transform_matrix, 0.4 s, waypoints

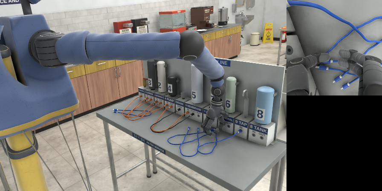R 812 -486 21, -11 2 -99, -99 11 11, 22, tips 0 -23 159, 15 21 160, -15 22 160. Camera -225 -1323 788, 52 77 -36, 81 -59 -8
matrix: -0.115 -0.987 -0.113 0.812 -0.993 0.114 0.017 -0.486 -0.003 0.114 -0.993 0.021; gripper: 0.022; thumb: 0.000 -0.023 0.159; index: 0.015 0.021 0.160; middle: -0.015 0.022 0.160

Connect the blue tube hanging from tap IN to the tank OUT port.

matrix: -0.119 -0.987 -0.112 0.811 -0.993 0.118 0.013 -0.488 0.000 0.113 -0.994 0.008; thumb: 0.000 -0.024 0.159
